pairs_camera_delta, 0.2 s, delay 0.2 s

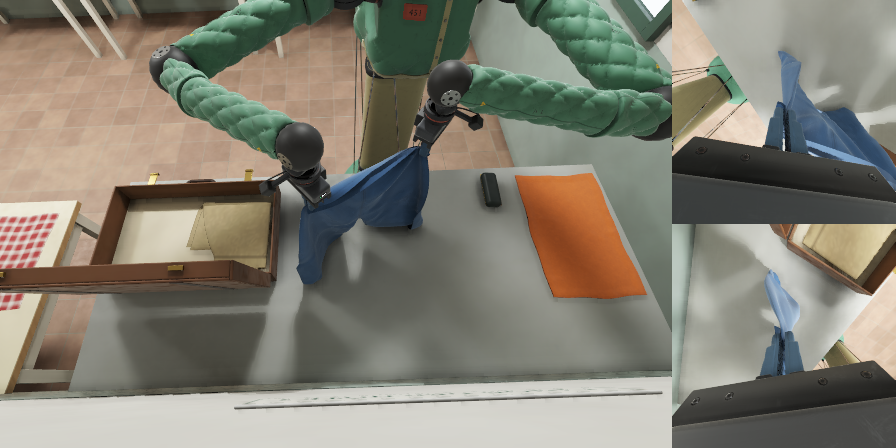R -62 -51 763, 2 43 90, -67 -67 34, 5. L 235 -195 826, 2 43 90, -59 73 -34, 5. Base. Camera 1894, -2 -43 -90

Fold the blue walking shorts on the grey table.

R: position x=-9 y=+17 z=-58 rotation rx=-0.4 ry=-4.8 rz=-10.2 grip=-5 | L: position x=-58 y=-47 z=-27 rotation rx=+0.0 ry=-0.5 rz=-1.8 grip=-5 | base forward=+0 left=+0 turn_left=+0.0
